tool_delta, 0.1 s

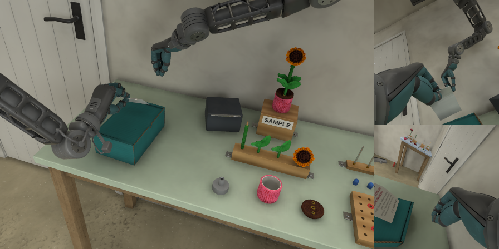R -62 491 921, -6 100 3, -74 -7 67, 0, tips 15 43 124, 21 53 125, 4 50 125, -13 51 122. L -154 494 764, 44 39 81, -5 91 -41, 0, tips 14 -38 124, 18 -48 125, 4 -49 123, -12 -48 120. Base. Camera 1452, 3 61 79, 100 -5 0

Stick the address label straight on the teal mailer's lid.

R505499503t500494501i500506501m500509501r500508500 L499510503498504507500t502487495i502510496m500505497 B500500500
